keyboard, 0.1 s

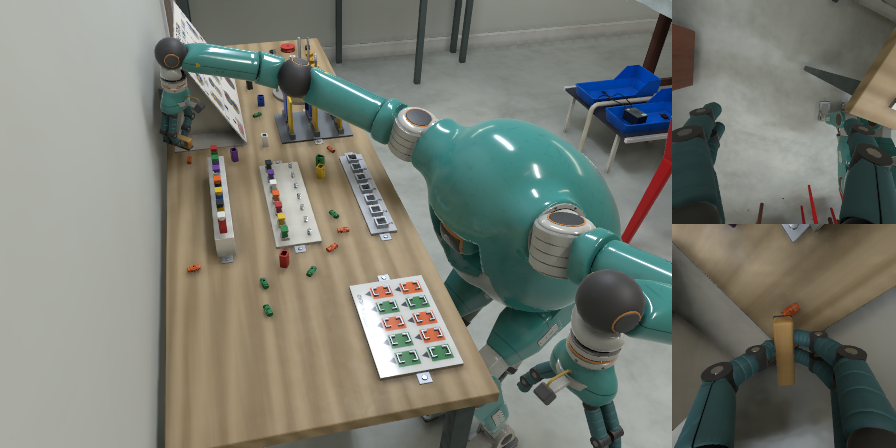R -401 773 1359, -8 99 11, -42 6 -91, 14, tips 0 -15 145, 12 16 146, -12 16 146. L 310 725 487, 1 100 0, -49 0 87, 126, tips 0 75 145, 12 -74 147, -12 -74 147. Base. Camera 1640, 0 61 79, 100 0 0

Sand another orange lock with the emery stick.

R> x14
